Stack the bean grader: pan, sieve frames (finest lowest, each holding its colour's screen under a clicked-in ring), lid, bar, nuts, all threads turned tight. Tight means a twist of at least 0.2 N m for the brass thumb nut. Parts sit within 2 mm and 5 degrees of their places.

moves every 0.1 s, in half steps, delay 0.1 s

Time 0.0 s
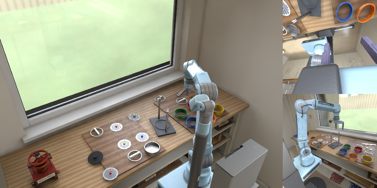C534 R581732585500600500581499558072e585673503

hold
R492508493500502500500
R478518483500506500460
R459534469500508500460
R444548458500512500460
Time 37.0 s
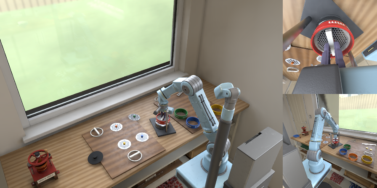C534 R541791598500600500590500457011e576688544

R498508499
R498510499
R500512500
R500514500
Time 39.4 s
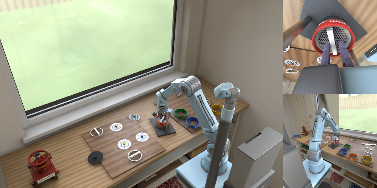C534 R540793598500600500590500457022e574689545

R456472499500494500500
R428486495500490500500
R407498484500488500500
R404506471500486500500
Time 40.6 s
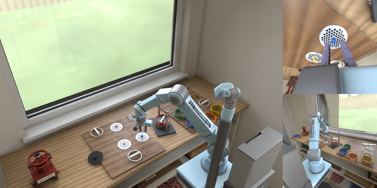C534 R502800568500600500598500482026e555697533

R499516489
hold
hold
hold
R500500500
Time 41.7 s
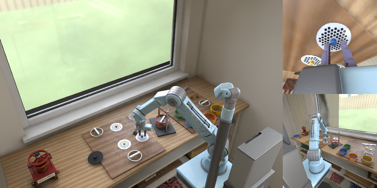C534 R501805566500600500599500483026e552700533

R502512499
R505504497
hold
hold
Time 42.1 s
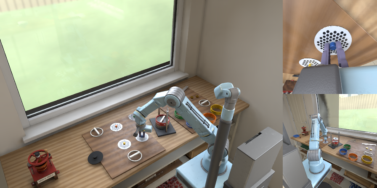C534 R502809566500600500599500483015e551701534

hold
hold
R504480499
R514462496
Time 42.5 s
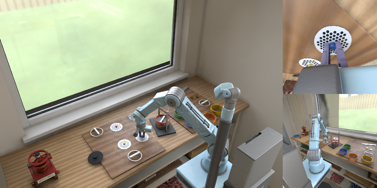C534 R502808566500600500599500483014e551701534

R541458483500502500500
R566466474500504500500
R587470470500506500500
R599474472500506500500
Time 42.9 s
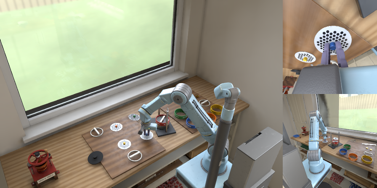C534 R513800562500600500598500481014e559693530

R603476477500506500500
R604476482501508498500
R603476492499508498500
R604476501500506500500
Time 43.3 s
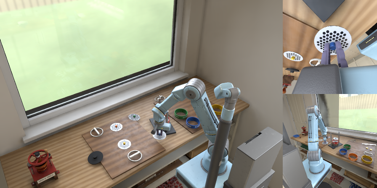C534 R535795557500600500597500476014e575682525

R605480511500506500500
R601488518501508498500
R598498530499508498500
R597504540500508500500
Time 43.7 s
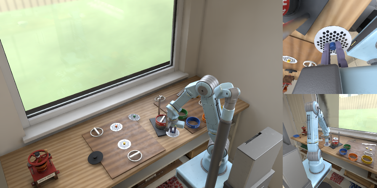C534 R557791560500600500596500471014e591676523

R592508553500508500500
R586508560500508500500
R581508569501508498500
R575506575501508498500
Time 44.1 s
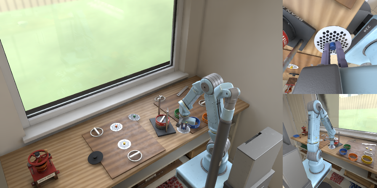C534 R577793572499600500594501465014e598675527

R569506582500508500500
R562508586500506500500
R554508583500506500500
R545510579500506500500
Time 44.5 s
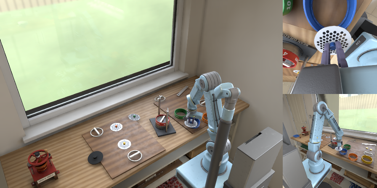C534 R592794589500600499592500461014e599678538

R532514558
R517516532
R506510514502502499500
hold
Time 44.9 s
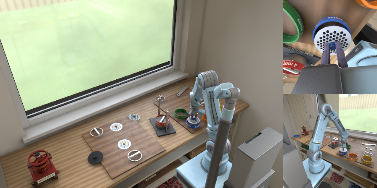C534 R599797600500600499591500459014e599682549

hold
hold
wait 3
R498510499
R498522499
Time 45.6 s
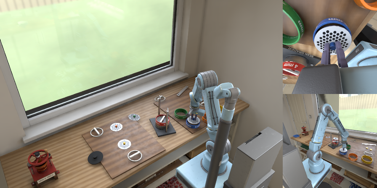C534 R599797600500600500591500458014e598682549

R498530501
R500534500
R500530500
R498522499
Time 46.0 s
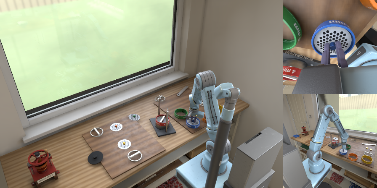C534 R598804600500600500591500458014e597685554

hold
R500504500
hold
hold
R500500500
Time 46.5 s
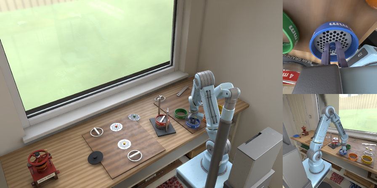C534 R598806600500600500591500458014e596686556

R500500500500500500511
hold
hold
hold
hold
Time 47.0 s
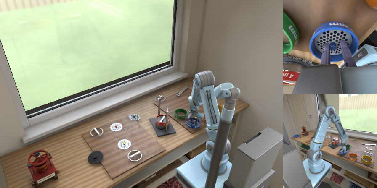C534 R598806600500600500591500458025e596686556

hold
R499498502
R497492503
R498476501
R497458497500500500497
R491452481500502500500
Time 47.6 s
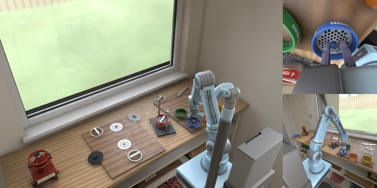C534 R598804601500600500591500458025e596685554

R480458463500504500500
R463474436500508500500
R450492418500510500500
R442502411498512499500
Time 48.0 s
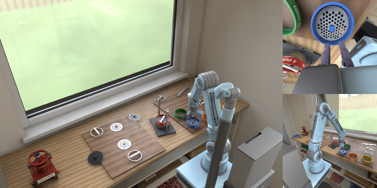C534 R593795592500600500589500455022e597679542

R438502410498512499500
R435502413500512500500
R432502414500512500500
R428502419500512500500
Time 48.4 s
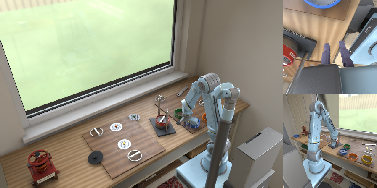C534 R579795573500600500585500447022e595676530

R425502425500512500500
R420502425498512501500
R417504429498512501500
R416502434500514500500
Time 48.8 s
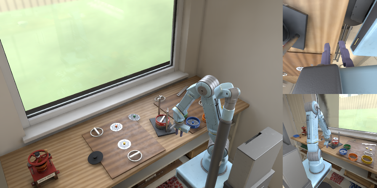C534 R563796556500600500580500440022e591676522

R412502438500514500500
R407502440500512500500
R406502444500512500500
R403502449499512502500
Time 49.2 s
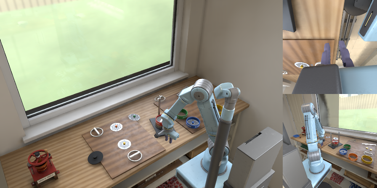C534 R543796542500600500573500432022e582678515

R403504454499512502500
R400504457500512500500
R399502461500512500500
R395502466499512502500
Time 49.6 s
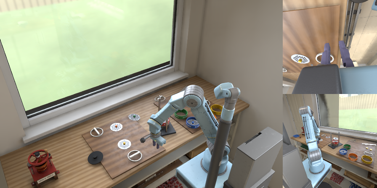C534 R522797531500600500567500425022e570684508

R398504471499512502500
R401506474500512500500
R410508479500510500500
R435516486499506502500
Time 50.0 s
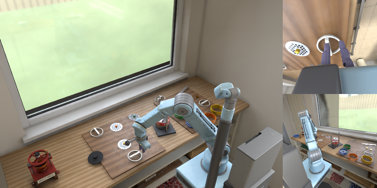C534 R499798525500600500559500419022e557692503

R466520496499504502500
R487514500
hold
hold
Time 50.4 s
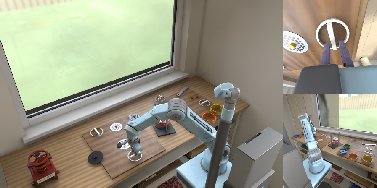C534 R490801523500600500556500417022e550698501

hold
R500500500
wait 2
R501510502500498500500
R503518503
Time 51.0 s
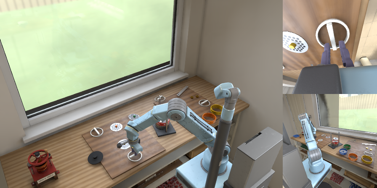C534 R490801523500600500556500417022e550698501

R503520503500498500500
R502516501500498500478
R503510497
R504504495
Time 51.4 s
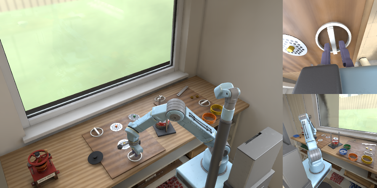C534 R491805523500600500558500418020e548700502

hold
hold
hold
R504482501
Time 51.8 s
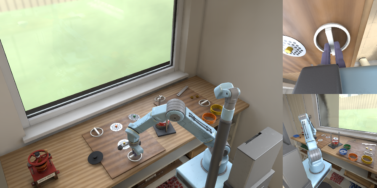C534 R491806522500600500558500418011e549700502

R514466502
R539466508500496500500
R566476516500492500500
R587484524500490500500
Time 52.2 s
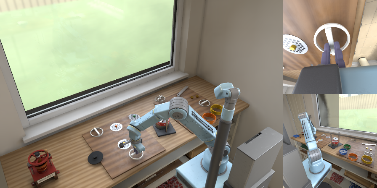C534 R495800523500600500559500419011e553695502

R598490528500490500500
R599494530501490498500
R598494534501488498500
R599494539498488499500
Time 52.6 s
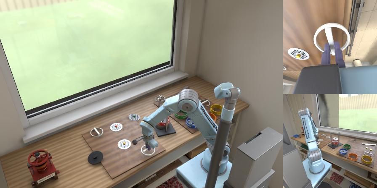C534 R515798529499600500565501424011e566686506

R596494542498490499500
R592494547501488498500
R591494551501488498500
R590494555500488500500
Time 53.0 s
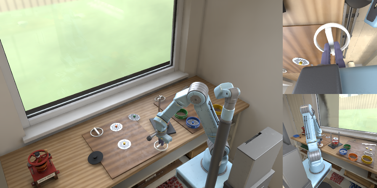C534 R537796538500600500572500430011e579680513

R587494556500488500500
R584494559500490500500
R583494565501490498500
R578494568501488498500
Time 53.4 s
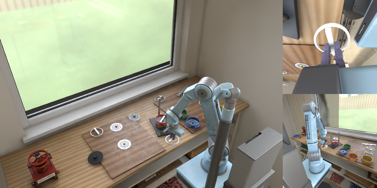C534 R556795550499600499577500437011e590676519

R576496572500488500500
R571496574502488501500
R568494577502488501500
R565494581500490500500
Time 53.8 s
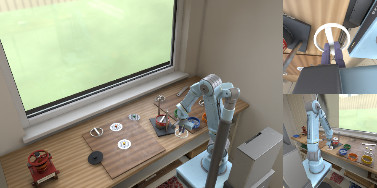C534 R573794565499600500583500444011e596675525

R566494585501490498500
R562494586501488498500
R557494587500488500500
R553498587502490501500
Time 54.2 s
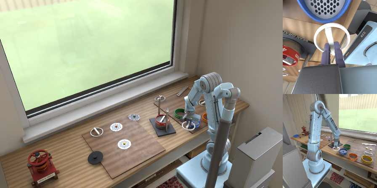C534 R588793583500600499587500451011e598677534

R546502577502492501500
R530508553500494500500
R517512534500496500500
R508508515
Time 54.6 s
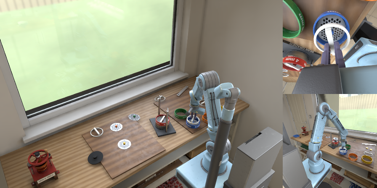C534 R598793599500600499590500457011e599680545

hold
hold
R498502499
hold
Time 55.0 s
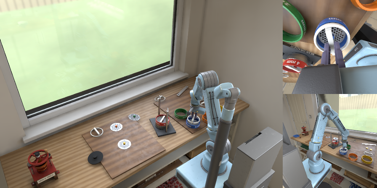C534 R599794601500600500591500458011e599681547

hold
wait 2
R499506498
R497514495
R499524496
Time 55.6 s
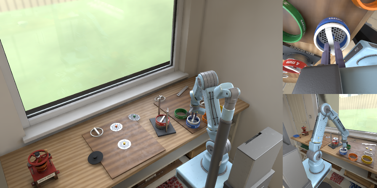C534 R599795600500600500591500458011e598681547

R501532498
R500530500
R500520500
R500510500
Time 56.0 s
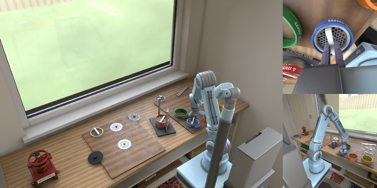C534 R599801600500600500591500458011e597684552

hold
hold
R500510500
R500518500
R500526500
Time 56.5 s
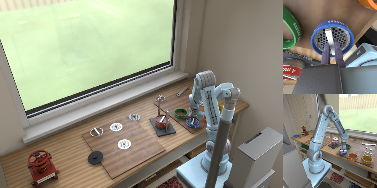C534 R599802600500600500591500458011e596684553

R500534500
hold
hold
R500518500
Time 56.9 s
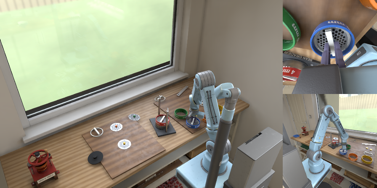C534 R599803600500600500591500458011e596685554

R500506500
R500490500
R500474500
R500470500
